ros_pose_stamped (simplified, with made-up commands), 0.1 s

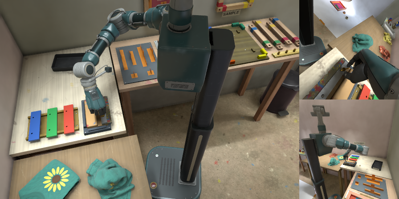R 383 35 96, 8 -12 -99, -56 82 -14, 6, tips 15 32 124, 15 62 125, 6 43 74, -10 40 66, -21 39 59. Base. Camera 60 687 1005, 9 -63 -77, -99 -12 -1
pose: {position: {x: 0.3831, y: 0.0347, z: 0.0957}, orientation: {x: -0.293, y: 0.953, z: -0.067, w: 0.022}}
gripper: {position: 0.0059}
thumb: {thumb_x: 0.0152, thumb_y: 0.0316, thumb_z: 0.1244}
index: {index_x: 0.0154, index_y: 0.0619, index_z: 0.1255}
middle: {middle_x: 0.0062, middle_y: 0.0431, middle_z: 0.0737}
ring: {ring_x: -0.0097, ring_y: 0.0403, ring_z: 0.0660}
little: {little_x: -0.0211, little_y: 0.0392, little_z: 0.0593}
base: {forward: 0.0000, left: 0.0000, turn_left: 0.000}

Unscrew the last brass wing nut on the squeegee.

pose: {position: {x: 0.3819, y: 0.0342, z: 0.0955}, orientation: {x: -0.049, y: 0.997, z: -0.066, w: 0.005}}
gripper: {position: 0.0061}
thumb: {thumb_x: 0.0154, thumb_y: 0.0316, thumb_z: 0.1244}
index: {index_x: 0.0153, index_y: 0.0621, index_z: 0.1257}
middle: {middle_x: 0.0058, middle_y: 0.0432, middle_z: 0.0736}
ring: {ring_x: -0.0097, ring_y: 0.0404, ring_z: 0.0661}
little: {little_x: -0.0209, little_y: 0.0392, little_z: 0.0593}
base: {forward: -0.0002, left: 0.0000, turn_left: 0.000}
